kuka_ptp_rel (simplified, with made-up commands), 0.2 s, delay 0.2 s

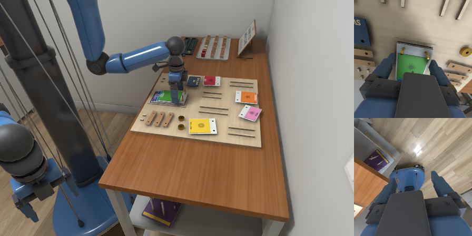R joints -7 9 105 0 -114 7, 474 -166 90, 0 0 -100, 0 -100 0, 94. L joints 49 -10 116 0 -107 -14, 268 436 42, 0 0 -100, 58 -82 0, 94. Torso joints 730. Base. Camera 940 -117 626, -60 48 -64, 66 75 -5

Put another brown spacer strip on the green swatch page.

L: PTP_REL {A1 -2.04, A2 -0.27, A3 2.63, A4 0.25, A5 -2.35, A6 1.88}
